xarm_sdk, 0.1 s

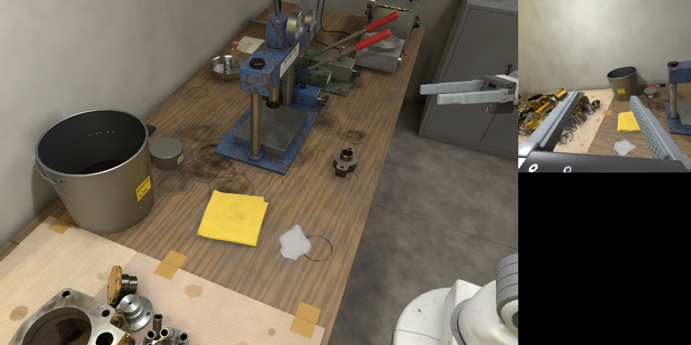R 243 -236 437, 92 38 -11, 32 -88 -36, 80. Camera 299 471 826, 27 -67 -69, -92 -40 3
arm.set_servo_cartesian([243.3, -236.3, 437.0, -107.2, -67.8, -51.4])
arm.set_gripper_position(850)

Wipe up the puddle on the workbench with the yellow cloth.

arm.set_servo_cartesian([276.8, -228.2, 402.1, -143.8, -72.7, -15.0])
